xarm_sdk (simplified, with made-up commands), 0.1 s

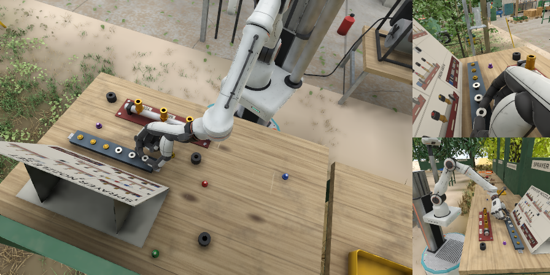R 744 -13 30, 67 -6 -74, -9 -100 0, 6, tips 25 45 154, 26 83 157, 9 63 94, -14 58 84, -31 58 76. Camera 946 340 767, -47 -29 -83, -64 76 9
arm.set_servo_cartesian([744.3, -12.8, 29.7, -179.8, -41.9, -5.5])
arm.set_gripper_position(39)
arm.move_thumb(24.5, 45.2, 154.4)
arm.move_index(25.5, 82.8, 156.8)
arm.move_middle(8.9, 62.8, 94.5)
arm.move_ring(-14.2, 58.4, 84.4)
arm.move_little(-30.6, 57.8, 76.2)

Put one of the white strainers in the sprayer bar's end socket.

arm.set_servo_cartesian([741.2, -16.6, 53.5, -179.8, -41.9, -5.7])
arm.set_gripper_position(0)
arm.move_thumb(25.0, 48.7, 153.1)
arm.move_index(26.5, 79.3, 155.2)
arm.move_middle(8.8, 62.2, 95.2)
arm.move_ring(-14.7, 59.3, 83.7)
arm.move_little(-30.1, 57.7, 76.1)
